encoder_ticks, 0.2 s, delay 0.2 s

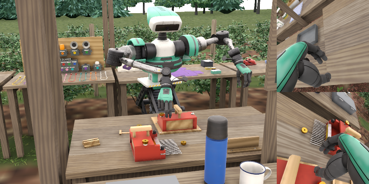R joints 101 48 -108 97 55 -72 88, 581 -237 958, -1 0 -100, 87 -49 -1, 41, tips 15 19 124, 24 75 125, 6 75 125, -10 40 66, -22 39 59. L joints 32 103 -35 126 69 -49 45, 431 378 1009, 0 2 -100, -100 -8 0, 32, tips 15 -23 124, 24 -70 126, 6 -70 125, -10 -40 66, -21 -39 59. Torso joints 293. Base. Camera 1879 -912 1505, -89 35 -28, 37 93 -3
3196,2590,819,3149,2675,1232,3050,41,15,19,124,24,75,125,6,75,125,-10,40,66,-22,39,59,2412,3222,1653,3483,2833,1488,2565,32,15,-23,124,24,-70,126,6,-70,125,-10,-40,66,-21,-39,59,293,0,0,2048

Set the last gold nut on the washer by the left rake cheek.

3101,2428,838,2755,2837,1533,2596,42,15,19,124,24,75,125,6,75,125,-10,41,65,-21,39,59,2412,3223,1653,3483,2834,1488,2565,32,15,-23,124,24,-71,125,6,-71,125,-10,-40,65,-21,-39,59,292,0,0,2048
